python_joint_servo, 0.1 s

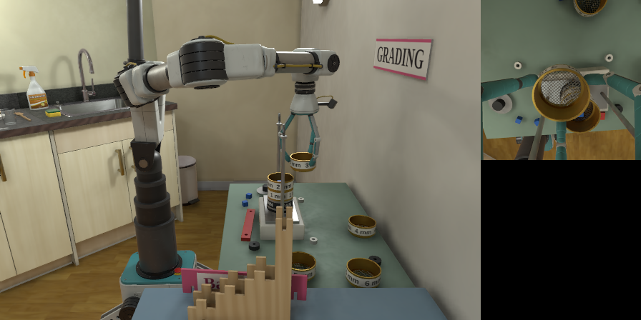R joints 116 54 -111 93 -78 86 -17, 556 -262 210, 2 0 -100, -60 -80 -1, 73, tips 0 -42 199, 37 22 199, -37 22 199. Torso joints 301. Base. Camera 355 -1303 569, 0 95 -33, 100 -1 -2
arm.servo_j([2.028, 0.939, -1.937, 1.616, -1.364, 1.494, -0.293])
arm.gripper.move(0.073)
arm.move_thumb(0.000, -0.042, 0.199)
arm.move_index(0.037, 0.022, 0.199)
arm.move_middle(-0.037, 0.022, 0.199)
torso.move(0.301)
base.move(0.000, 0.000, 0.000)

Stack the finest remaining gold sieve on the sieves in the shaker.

arm.servo_j([2.091, 1.071, -1.964, 1.783, -1.377, 1.527, -0.324])
arm.gripper.move(0.058)
arm.move_thumb(0.000, -0.023, 0.196)
arm.move_index(0.012, 0.006, 0.193)
arm.move_middle(-0.011, 0.005, 0.193)
